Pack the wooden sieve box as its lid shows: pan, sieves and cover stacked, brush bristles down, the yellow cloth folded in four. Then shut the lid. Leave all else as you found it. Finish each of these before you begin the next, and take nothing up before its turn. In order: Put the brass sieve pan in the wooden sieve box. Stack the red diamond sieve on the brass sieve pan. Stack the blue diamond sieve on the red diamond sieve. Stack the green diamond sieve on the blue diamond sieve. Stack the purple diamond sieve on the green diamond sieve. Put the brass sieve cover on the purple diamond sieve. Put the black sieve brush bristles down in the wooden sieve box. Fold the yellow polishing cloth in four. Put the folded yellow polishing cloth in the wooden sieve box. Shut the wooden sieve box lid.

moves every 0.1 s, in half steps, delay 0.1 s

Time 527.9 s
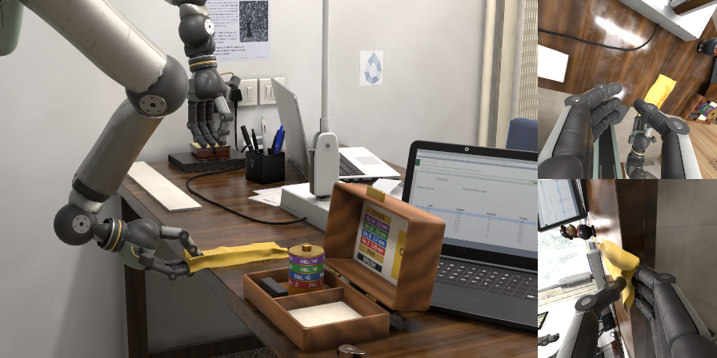C514 R463630617585541534462591485000t500490647i523503647m500508649r477502647e454540569 L472582679518596480565473428017t500518645i523483647m500483647r477483647e400481726

Rr500498499
hold
Rt500508497
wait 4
R499500496
hold
hold
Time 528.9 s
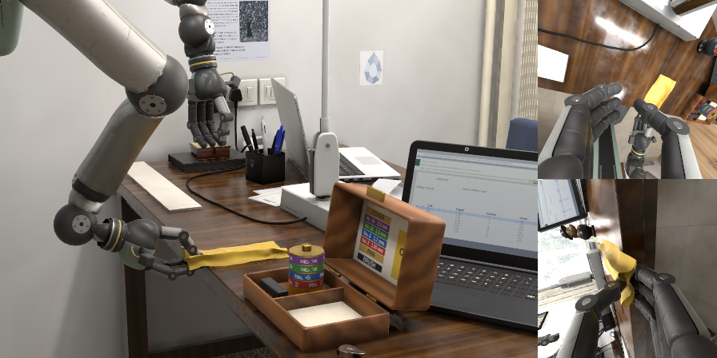C514 R463630617585541534462591485000t500491647i523502646m500508649r477500646e454540569 L472582679518596480565473428017t500518645i523483647m500483647r477483647e400481726

hold
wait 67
R504480499497500508500
R508462501495500515500
R514450503493500521500
R516446504489500524500
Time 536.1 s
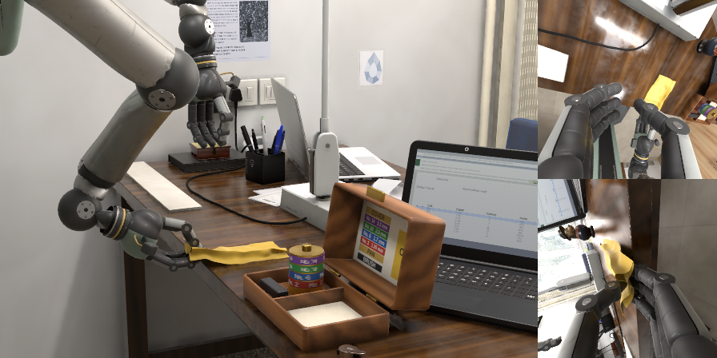C514 R464624617580550533454587481000t500491646i523502646m500509649r477500646e461535564 L472583679517596480565473428017t500518645i523483647m500483647r477483647e400481726

R518440502488498528500
R518434502487498531500e556452444
R520432503485500535500e545466433
R523432502485500535500e532476439
R524430498488500534500e532460463
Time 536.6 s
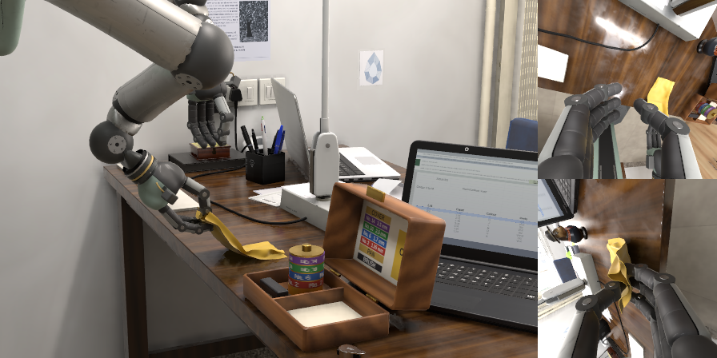C514 R469609618563573526432568472000t500491646i523501646m500509649r477500646e472527552 L472583679517596480565473428017t500518645i523483647m500483647r477483647e400481726

R521430495488500534500e541428487
R520428492487500531500e545402499
R521424488485500531500e544388495
R519424483485500531500e536388487
R520424480487500531500e528386480 L497498497
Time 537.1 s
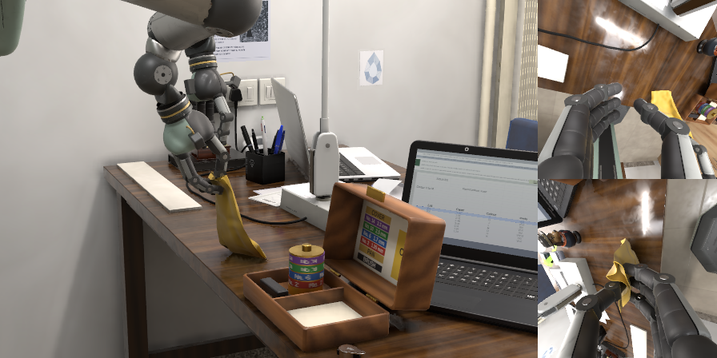C514 R474590616538591516416541465000t500492646i523501646m500509649r477500646e482507546 L472583679517596480565473428017t500518645i523483647m500483647r477483647e400481726

R520426480486500533500e518394479
R521426482487500531500e510400484
R515440488489500526500e503416491
R510456489493500521500e499434496
R506476494496500511500
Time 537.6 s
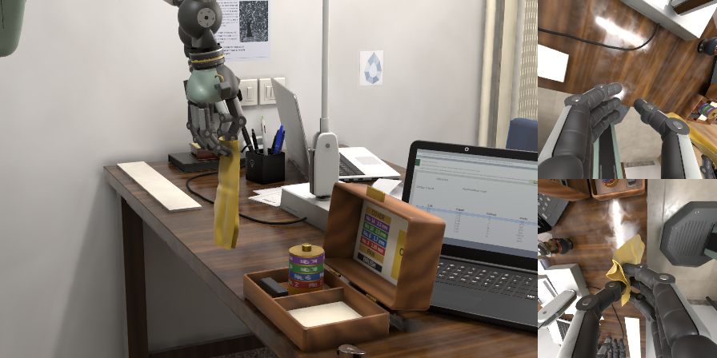C514 R478572612513599505408514462000t500492646i523501646m500509649r477500646e487480542 L471583679517596480565473428017t500518645i523483647m500483647r477483647e400481726

hold
hold
hold
hold
R499498497
